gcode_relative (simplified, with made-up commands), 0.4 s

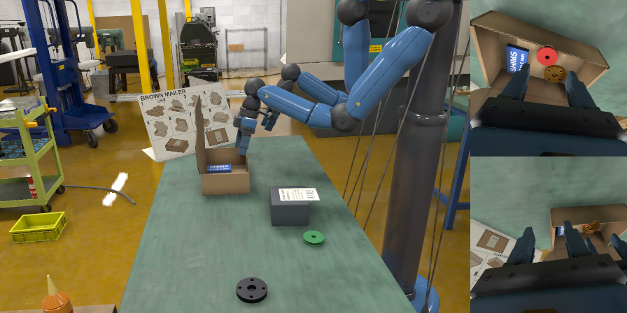R 406 -214 160, 43 0 -90, 1 100 0, 50. L 538 -83 126, 26 -1 -97, 2 100 0, 62. Base. Camera 761 1155 616, -15 -91 -38, -98 18 -4

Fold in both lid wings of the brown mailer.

T1 G91 G1 X48.1 Y-14.1 Z19.6 A-3.7 B1.1 C19.3 S47.2
T2 G91 G1 X16.7 Y32.9 Z21.8 A-0.1 B1.1 C-19.8 S54.3
M100 (base) 0.2 -0.2 0.0
